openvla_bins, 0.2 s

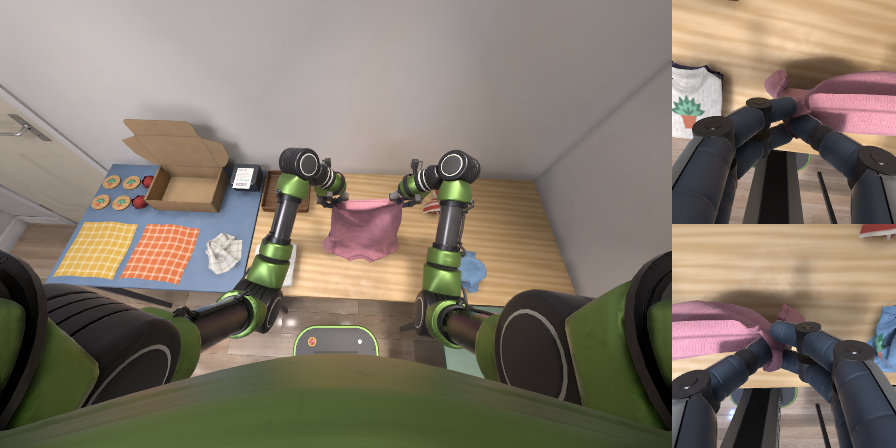R 218 -72 811, 0 26 97, 100 0 0, 0, tips 0 -12 143, 12 -1 144, -12 -1 144. L -17 -70 812, 0 33 94, 100 0 1, 0, tips 0 12 143, 12 1 145, -12 1 145. Base. Head 0 63. Camera 1023, 0 -45 -89

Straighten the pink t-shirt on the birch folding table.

128 128 128 128 128 128 0 128 128 128 128 128 128 128 128 128 128 128 128 128 128 128 0 128 128 128 128 128 128 128 128 128 128 128 128 128 128
